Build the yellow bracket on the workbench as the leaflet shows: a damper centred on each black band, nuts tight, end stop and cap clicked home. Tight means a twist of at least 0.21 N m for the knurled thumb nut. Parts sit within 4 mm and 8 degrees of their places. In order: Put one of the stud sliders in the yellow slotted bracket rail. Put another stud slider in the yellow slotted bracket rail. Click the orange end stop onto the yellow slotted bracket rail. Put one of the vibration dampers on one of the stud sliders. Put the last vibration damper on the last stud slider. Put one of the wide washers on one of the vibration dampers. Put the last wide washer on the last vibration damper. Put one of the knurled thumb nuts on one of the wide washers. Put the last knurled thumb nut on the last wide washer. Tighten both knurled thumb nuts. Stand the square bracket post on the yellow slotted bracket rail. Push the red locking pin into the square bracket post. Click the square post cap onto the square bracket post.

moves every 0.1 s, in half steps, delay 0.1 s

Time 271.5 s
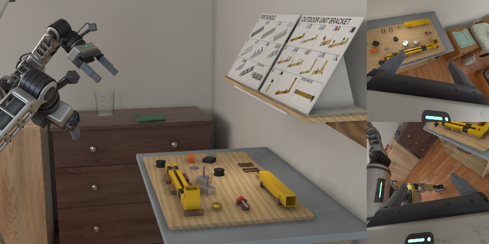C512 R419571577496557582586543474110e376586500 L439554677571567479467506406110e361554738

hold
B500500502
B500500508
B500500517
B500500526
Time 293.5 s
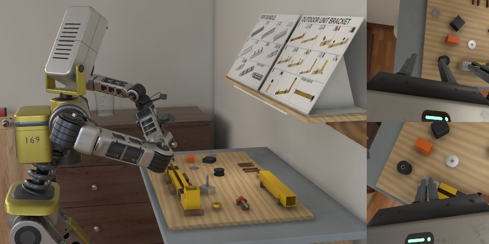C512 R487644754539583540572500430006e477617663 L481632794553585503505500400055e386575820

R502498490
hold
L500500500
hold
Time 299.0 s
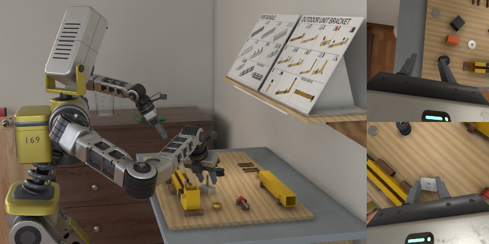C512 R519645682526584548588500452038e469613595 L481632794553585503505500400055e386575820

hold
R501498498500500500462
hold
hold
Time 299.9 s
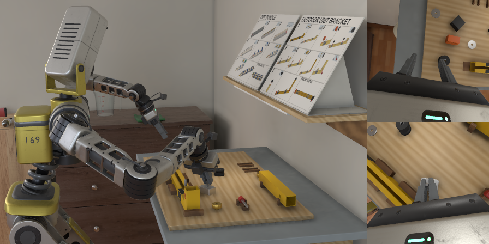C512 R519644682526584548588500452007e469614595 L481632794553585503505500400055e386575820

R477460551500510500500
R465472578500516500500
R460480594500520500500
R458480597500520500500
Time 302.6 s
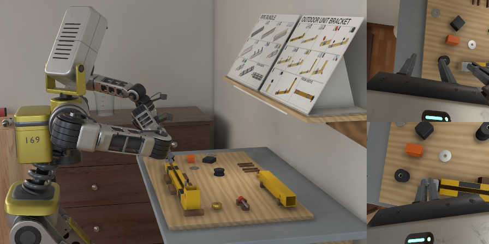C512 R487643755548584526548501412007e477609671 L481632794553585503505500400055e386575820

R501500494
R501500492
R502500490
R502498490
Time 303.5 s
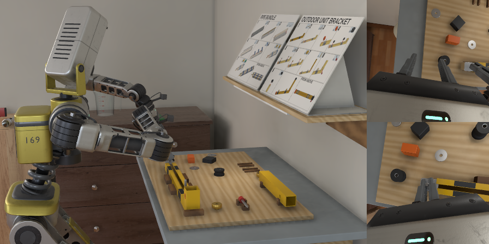C512 R487644752548584526547501412007e478609669 L481632794553585503505500400055e386575820

R507498461
R511498437
R515498419
R512496420
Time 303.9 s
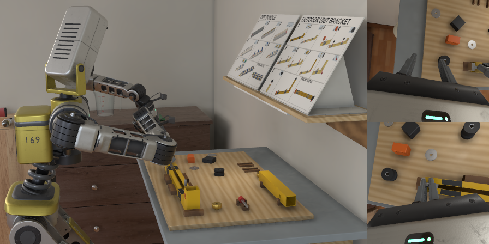C512 R489644742548584527548501412007e481610661 L481632794553585502505500400055e386575820

R510496434
R507496459
R503496484
R499494497500500500500
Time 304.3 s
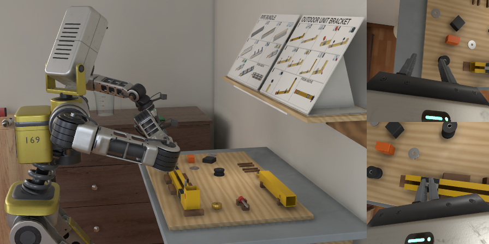C512 R491644730548584526548500412007e483611648 L481632794553585503505500400055e386575820

hold
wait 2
R500498500500500500517 L511504490500500500503e519478497
L524508480e544452491
R497496497 L536514470501500498506e563432482
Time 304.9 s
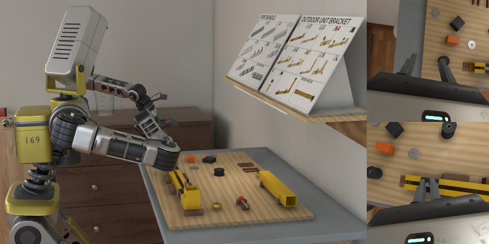C512 R491643730548584526547501412024e484611648 L482632793553585503505500400057e388573820

R495478496 L554518454e592426471
R487456494500500500494 L567524440501500498505
R475440493e512446508 L573528436
R460434491500500500490e515422507 L567526440499500497500
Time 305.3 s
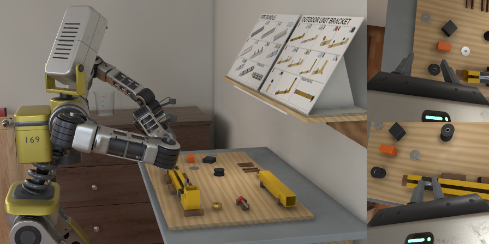C512 R490638730548584526547500412018e484609648 L493636784553584503505501400068e407558814

R446440489e512410508 L551520455
R439454490499500502494e507410514 L533512471
R449466492e502426510 L517504488
R466478493e496446509
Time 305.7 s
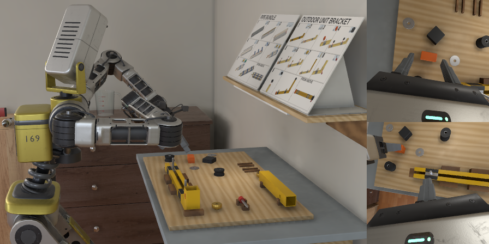C512 R479625727548584526547501412000e486590650 L504641774554584503505500400068e425555807

R484490497
hold
R500498500 L500498500500502500500
hold
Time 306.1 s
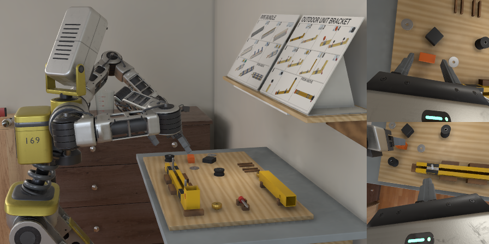C512 R474622727548584526547501412000e486583651 L505641773554584503505500400068e425556806

R500500500
hold
L502506501
L506524501
L511542500498498499500
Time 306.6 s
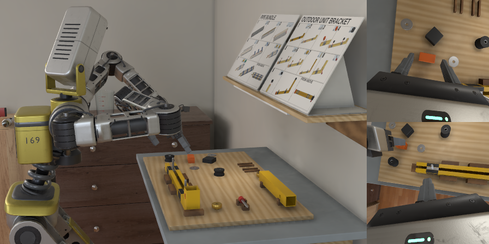C512 R474622727547584526547501412000e486584651 L505641773554584503504500400068e425556806

L513546499
L512536499
L506520501
hold
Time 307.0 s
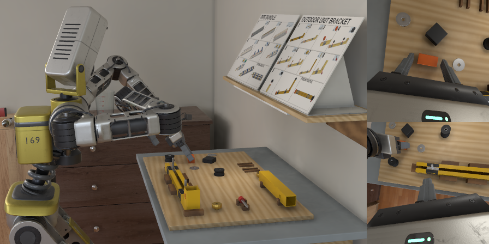C512 R474622727547584526547501412000e486584651 L507650773554584502505499400068e430561806

hold
L500498500500500500460
L500498500500500500460
L500500500500500500460
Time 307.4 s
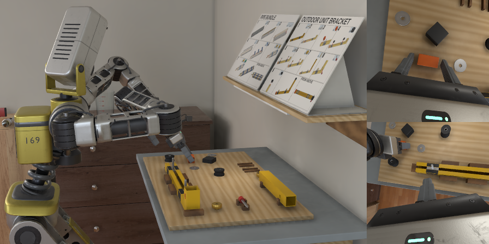C512 R474622727547584526547501412000e486584651 L508651773555584502505499400066e431562806

L500500500500500500490
L500500500500500500490
L500500500500500500490
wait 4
R526508501501498498510 L497480497500504500500
R555518501501496498520 L495464491500510500500
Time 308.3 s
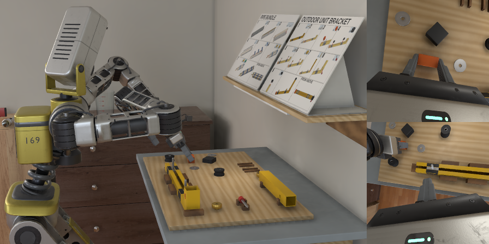C512 R475622727547584526548501412000e486584651 L508650773554584502505499400047e431561806

R579526500501494498500 L492470483500520500500
R594532501502492496513 L490486478500528500500
R603534500502492496500 L487494476500534500500
R605534501503492497513 L484494473499536502500
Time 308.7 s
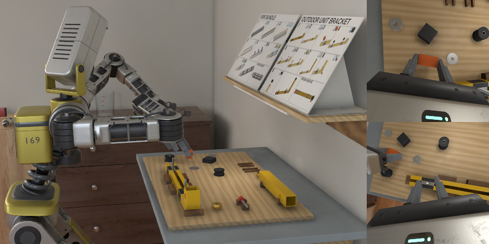C512 R493629727548583529552500414033e487588643 L506645769554584493488500401047e427558806

R605534501504492495500 L482494472499536502500e495484496
R603534500502492495512 L484496473500536500500
R601532500502492496500 L484496473500538500500
R596530502502492496506 L484494473500538500500
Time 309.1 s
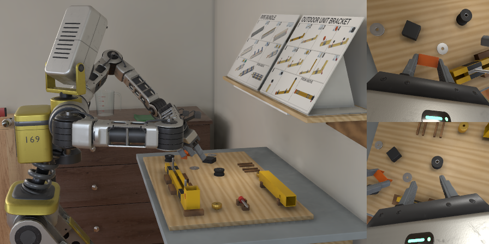C512 R515636727548581533557500418058e487593637 L502644764550584479462499408047e425555806

R576524501 L484494473500538500500
R554518502503496497500 L481496474500538500500
R527508503 L481498474500536500500
L481498474500536500500
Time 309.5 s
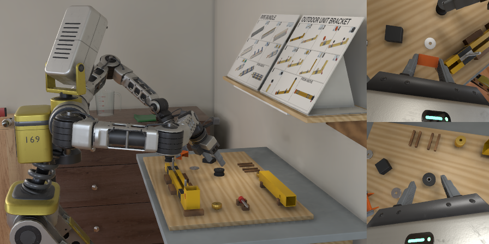C512 R530641727548580536560500420064e487596637 L498642758542584466438499422047e422560810

R500498500 L481498474500538500500
L480500476500538500500
R500500500 L481500474500538500500e506510501
L481500474498536499500e511500494
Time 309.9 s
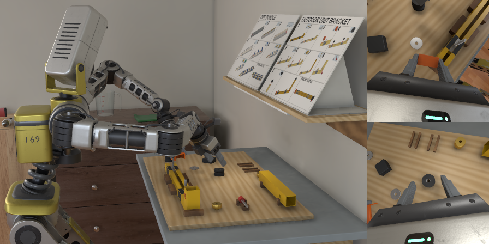C512 R531641727548580536560500420064e487597637 L494642752531584455419499442047e422566813

L481500474498536499500e514498493
L480500476500536500500e517498492
L479500478500536500500e518496490
L481500478500534500500e518494489
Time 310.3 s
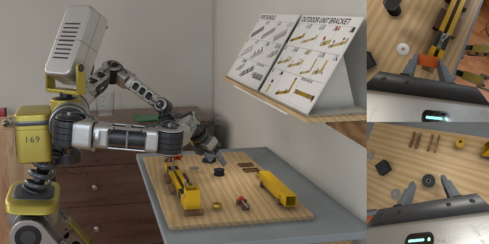C512 R531641727549579536560500420064e487597637 L490642747518584448406499466047e425566811

L486500483500526500500e516496490
L490500489500518500500e510496492
L494500495500510500500
hold
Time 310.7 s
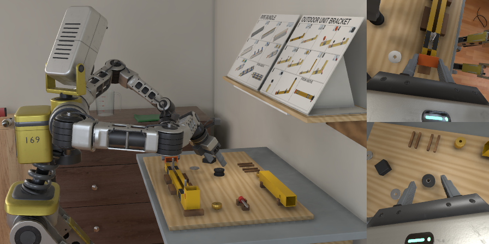C512 R531641727548580536560500420064e487597637 L487642743508584446402499483047e428565809

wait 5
L500502500
L500506500501500498500
L500510500
L498510499
